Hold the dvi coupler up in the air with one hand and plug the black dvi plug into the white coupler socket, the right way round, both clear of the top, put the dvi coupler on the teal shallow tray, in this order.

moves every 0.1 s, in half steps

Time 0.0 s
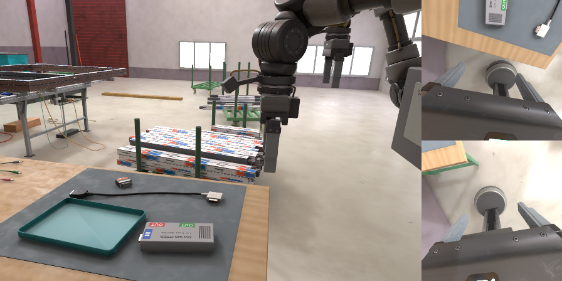C518 R591527479500600500515500599110e641445526 L530553387500600500515500599110e581476351

hold
B501500498
B505500492
B510500483
B515500474
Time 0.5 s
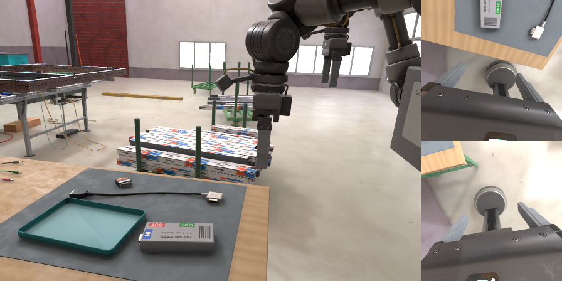C518 R590527482500600500518500598110e641445527 L526553392500600500518500598110e577476353

R496502505 L496502505 B519499466
B524499458
L499500504 B528499451
B532498445
B535498438
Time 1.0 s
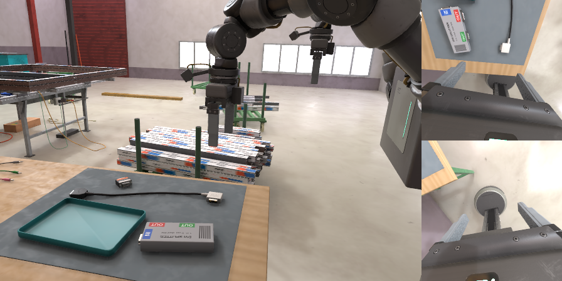C518 R585527501500600500535500594110e643445536 L505553424500600500535500594110e551476375

B538498434
R501500502 B542497428
L501500504 B544497423
B545497422
B547496419
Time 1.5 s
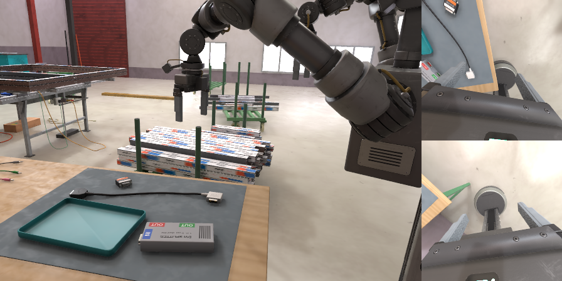C518 R584527531500600500560500580110e649445548 L486554479500600500560500580110e517476418

B548496417
B548496417
B548496418
B547496419
B545496422
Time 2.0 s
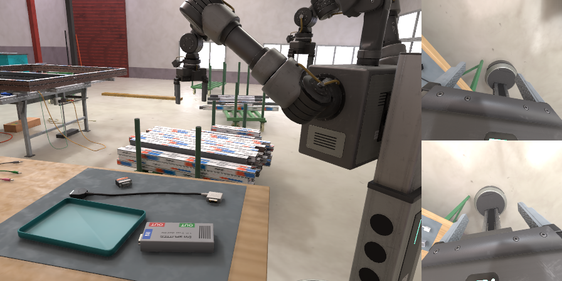C518 R592527564500600500582500558110e660445559 L483554545500600500582500558110e494476477

B544496424
B541497430
B539497435
B536497438
B533498443
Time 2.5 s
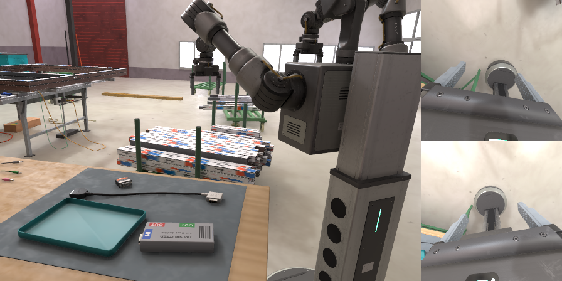C518 R607527588500600500594500535110e671445566 L496554597500600500594500535110e489476531

L501498498 B529498452
B525498458
B520498465
B515499473
L499498496 B511499481
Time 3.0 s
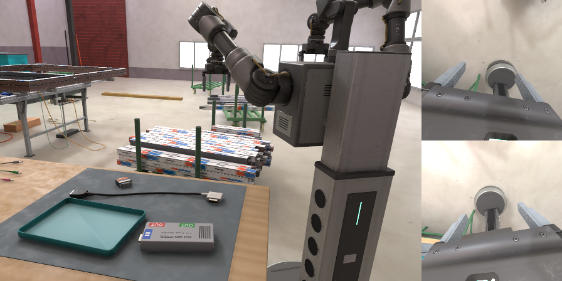C518 R617527599500600500598500522110e678445569 L508554623500600500597500522110e493476561

B506499489
R497498497 L497498495 B502499496
B502499502
B504499507
B507499513
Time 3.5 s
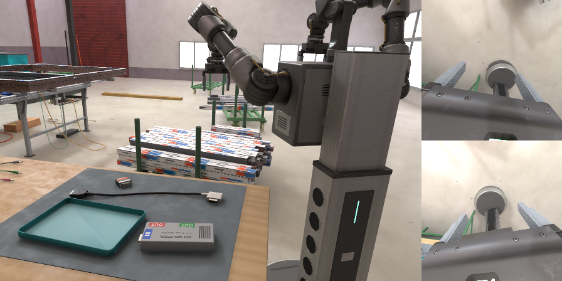C518 R616527600500600500597500522110e678445571 L507553624500600500597500523110e492476564

B509499520
L498502501 B512499527
B515499533
R496500499 B517500539
B519500546
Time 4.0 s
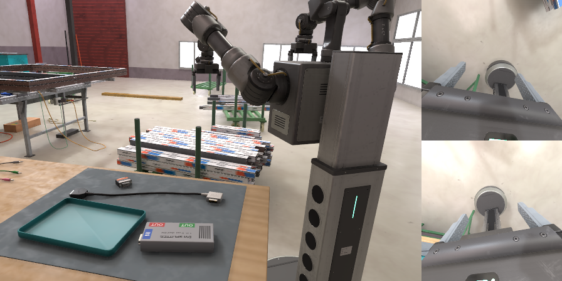C518 R604527608500600500595500532110e670445583 L493553620500600500595500532110e486476559

B522500550
L498500499 B525501556
B526501563
B528501566
L499500498 B530502570
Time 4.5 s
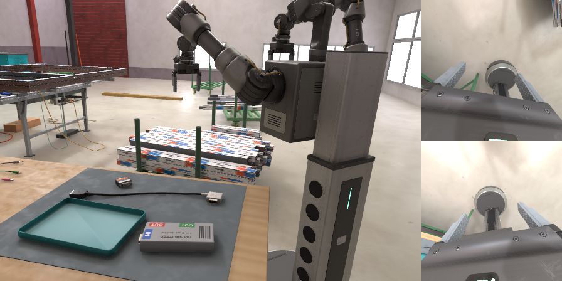C518 R580527618500600500587500549110e651445605 L469553609500600500587500549110e474476549

B533503577
B534503578
B536503580
R498500499 B537504582
L499500498 B538504584
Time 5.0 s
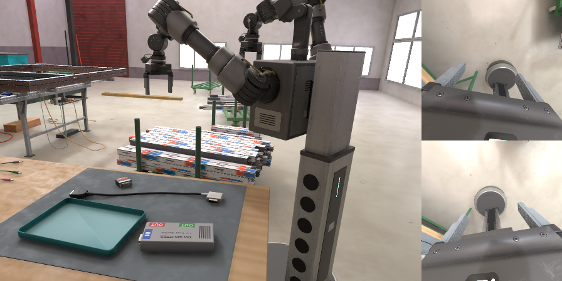C518 R544527623500600500570500571110e616445629 L440553584500600500570500571110e461476527

B539504584
B540504585
B542505588
B542505587
R499500498 B542505586
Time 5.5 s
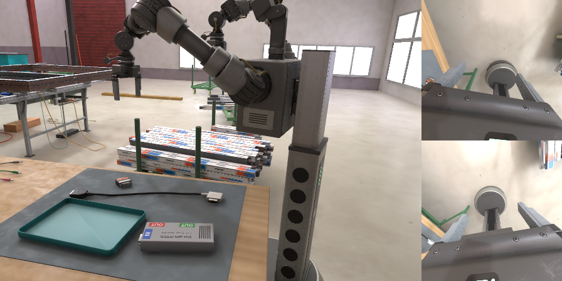C518 R502527617500600500544500590110e569445645 L415554547500600500544500590110e453476500

B543505586
B543505586
B543505584
B543505584
B542505583
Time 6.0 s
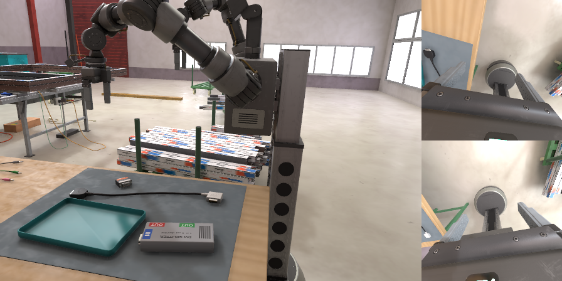C518 R462527596500600500512500599110e516445645 L404553502500600500512500599110e455476470

B542505583
B541504581
B541504581
B540504580
B539504579
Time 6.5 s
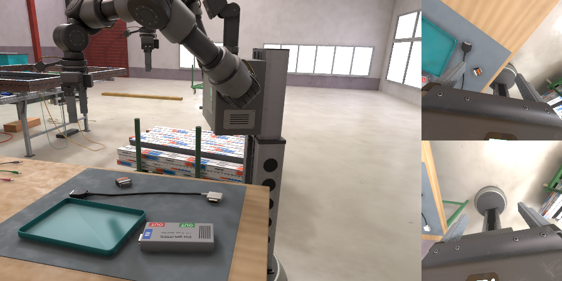C518 R433527566500600500481500598110e469445629 L406553458500600500481500598110e465476444

B538504576
B537504572
B535504568
B534503565
L499500502 B531503559
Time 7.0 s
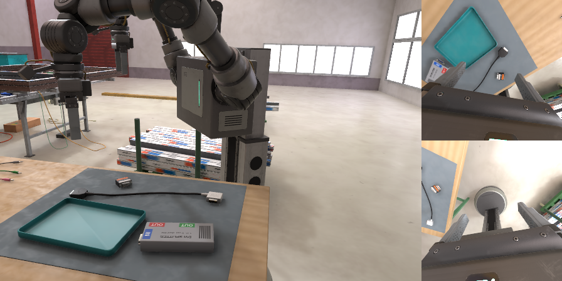C518 R416527533500600500455500589110e432445603 L420554422500600500455500589110e481476424

B530503556
B528503553
B526502546
B524502542
R501498504 B522502539
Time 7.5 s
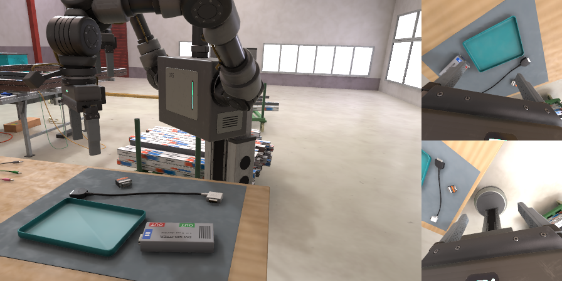C518 R410527505500600500437500578110e410445576 L437554398500600500437500578110e497476412

B520501535
B517501529
L499498502 B515501527
B513501524
B511501519
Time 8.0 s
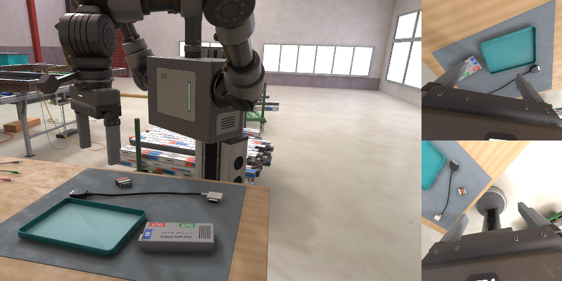C518 R408527490500600500428500570110e400445559 L448553386500600500428500570110e506476407

L499500502 B508501514
R499500502 B505501510
B503501506
hold
hold
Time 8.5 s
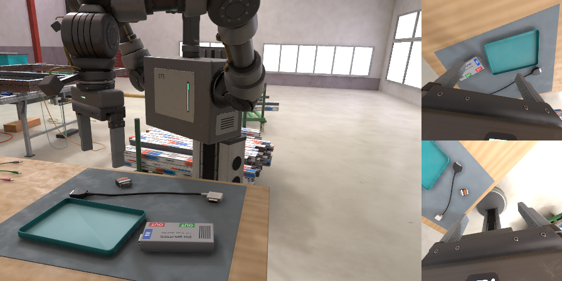C518 R408527487500600500427500568110e397445554 L449553383500600500427500568110e508476405

hold
hold
R503508497498516499460e476512491 L498502506499502502460 B500500500
R509516492497536497460e461520484 L495506511501506504460
R510526486495562494460 L488512517500510506460
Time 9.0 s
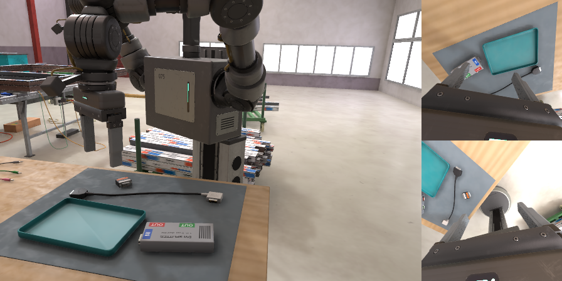C518 R409529485501600499440502580102e393447553 L449554385498600500429498570087e509477404

R516536482496582493460 L485518523500514508467
R521542479495592490467 L486520525499516510500
R522542477495596488500e463526472 L486518527499518510500
R522540477496598486500e468524474 L486518527499518510500
R521542479498598485500e471526470 L483518528498516512500
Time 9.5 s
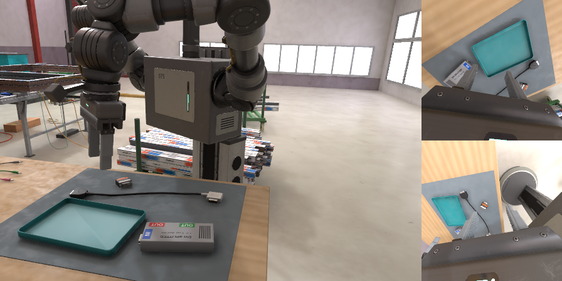C518 R414540480507599491523507597061e383454545 L444560392489599500441494580061e513479402

R519542479499598483500e471530470 L483518528498516512500
R520542477499598483500e474530469 L486518527499516510500
R522542477501598482500e474530467 L486518527499516510500
R521542479502596480500e478528468 L486518527498516512500
R521542479503596478500e478530468 L486518527497516511500
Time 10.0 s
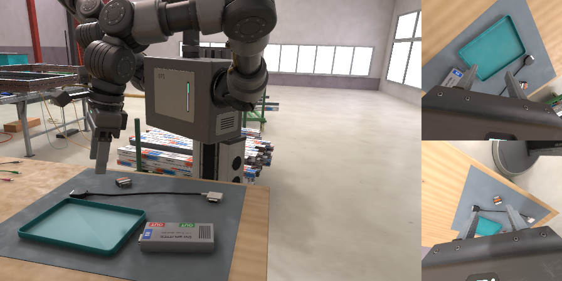C518 R420552474512598484590496542061e377462536 L440565399479598500454490588061e516483399

R519542479505596476500e479532466 L486518527497516511500
R519542479506596475500e483532468 L484518526497518510500
R519542479506596473500e485532468 L484520526497518510500
R521542479507596471500e485534466 L485520529497516511500
R521542479509596471500e486536464 L485518529495516511500
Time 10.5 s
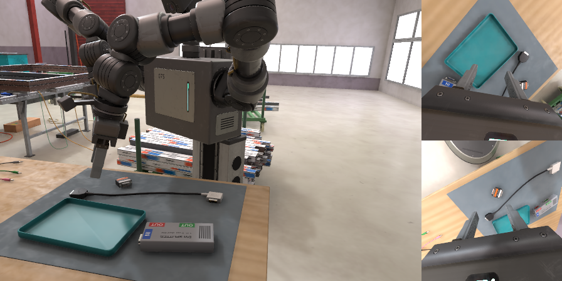C518 R425563468518595476586473457061e372470527 L436570406470595501469490595061e516486397

R521542479511592470500e488536465 L486516527495516511500
R520540477512592468500e489536467 L486518527495516511500
R520542477512594466500e490540465 L486520527495514511500
R521542479513592464500e489542467 L486518527495514511500
R519542479514590462500e489542467 L484516526495516511500
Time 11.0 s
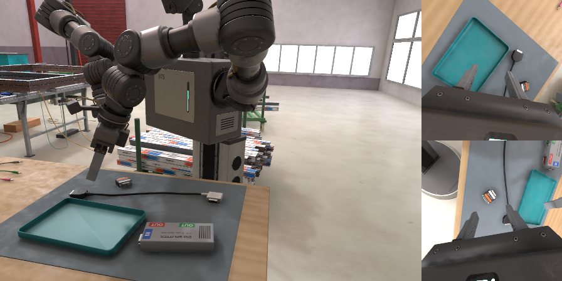C518 R430574462524592469514465407061e370481518 L432574413461592500484493598061e515490395

R518542481515588463500 L486518527495516511500
R521542479516588461500 L486518527493516510500
R521540479517588459500 L486518527493514510500
R518536481516580461500e495544475 L486516525495514511500
R515532484517570465500 L487514523495512509500
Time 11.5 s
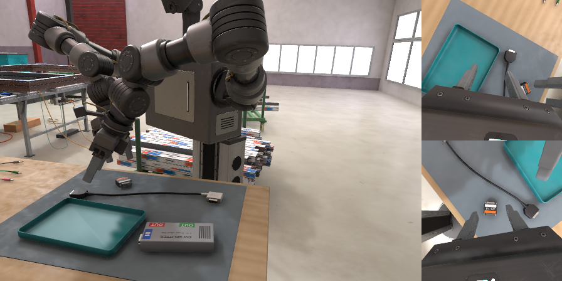C518 R435585457529588462435489425061e367493510 L428579420452588501498498600061e512494393

R512524487512552474500 L493510517496508507500
R507514492507532483500 L495506511496506505500
R503506497503516490500
hold
R500500500500500500500
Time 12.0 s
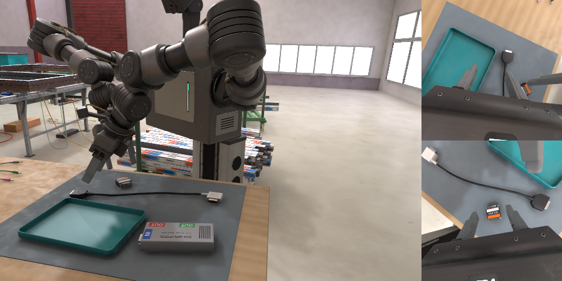C518 R437588455530586460420500440061e366499507 L427580422450586501502500600061e511496393

hold
R500504500500500500494
R502522501
R504542499
R505552497500502500500
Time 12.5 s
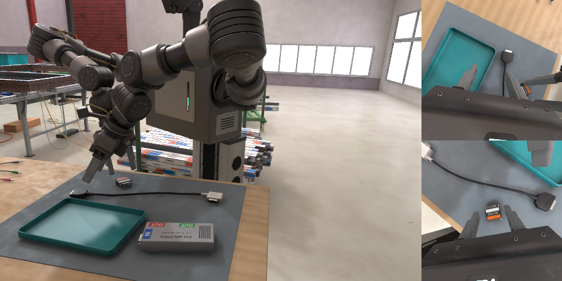C518 R437594455530586460420500440055e366503505 L427580422450586501501500600061e511496393

R504552499
R502538501e504526487
R500524500499500502460e502512492
R500510500499500502460
R501502502500500500460
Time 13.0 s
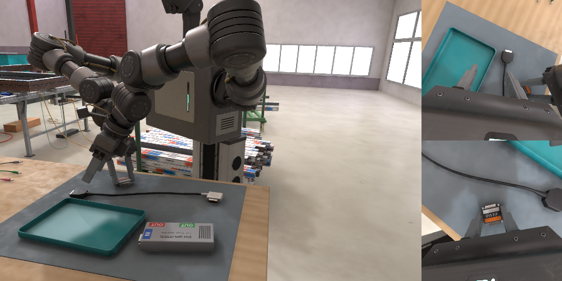C518 R438601454529587459419500441039e367509502 L427580422450587501501500600061e511496393

hold
hold
R500492500
R500478500
R499458498500498500500
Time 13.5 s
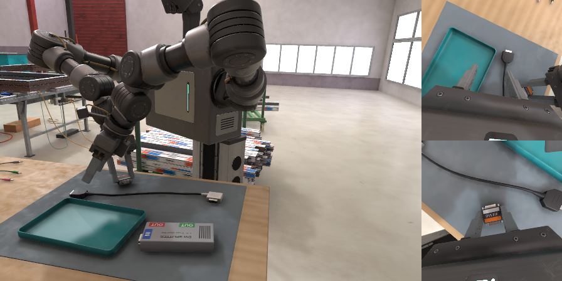C518 R438598454530587460420500441039e367508503 L427581422450587501501500600061e511496393

R494446494500494500500
R477450480500480500500
R459460464500466500500e475486534
R443472453500454500500e477496528
R435480447500448500500e488502513 L498502501
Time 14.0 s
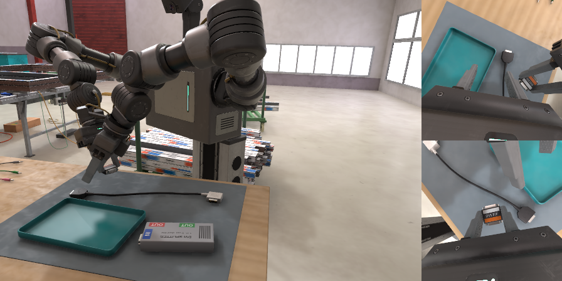C518 R428587446539587470439500421039e363502510 L427580422450587501501500600061e511496393

R431482444500444500500e503500497 L491504508
R431482444500444500500e522494477 L480508519
R433482444500446500500e539492460 L465516533
R431482446500446500500e556492446 L453522544
R434484449498448499500 L451524546
